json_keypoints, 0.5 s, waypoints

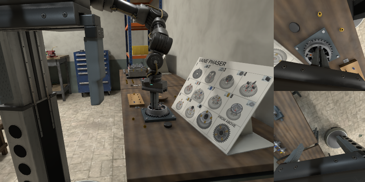R 349 -451 296, 0 0 -100, -100 -9 0, 110. L 422 138 60, 0 0 -100, -88 47 0, 4. Base. Camera 493 -627 352, -19 94 -27, 98 19 -3
{"right": {"points": [349.5, -451.6, 415.9, 413.9, -445.6, 295.7, 284.4, -457.0, 296.1]}, "left": {"points": [421.8, 137.9, 180.4, 411.5, 144.2, 60.4, 432.9, 132.6, 60.4]}, "base": [0.0, 0.0, 0.000]}

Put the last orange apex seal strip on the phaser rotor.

{"right": {"points": [349.8, -451.2, 416.0, 414.1, -445.3, 295.8, 284.6, -456.7, 296.2]}, "left": {"points": [421.8, 137.8, 179.4, 406.8, 146.6, 59.5, 437.0, 130.3, 59.4]}, "base": [0.1, 0.0, -0.001]}
